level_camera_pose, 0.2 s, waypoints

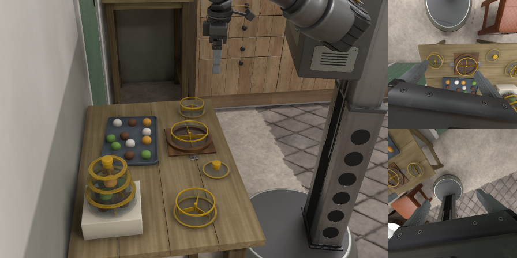R 114 354 1356, 0 100 0, 9 0 100, 110. L 78 457 1064, 0 100 0, -9 0 -100, 110. Base. Camera 687, 1 55 84, 100 -2 0
R529588589500600500509500600110 L519614516500600500491500400110 B500500500

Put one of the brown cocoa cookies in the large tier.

L516617516500600500498500400070
